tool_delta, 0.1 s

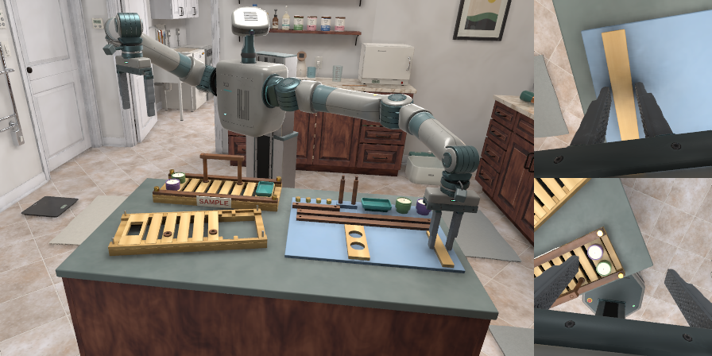R -421 318 1268, 0 100 0, -78 0 63, 128. L 507 607 931, 0 100 0, -99 0 12, 37. Base. Camera 636, 1 40 91, 100 -2 0

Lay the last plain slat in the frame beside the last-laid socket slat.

R500500500500500500500 L500500503 B500500500
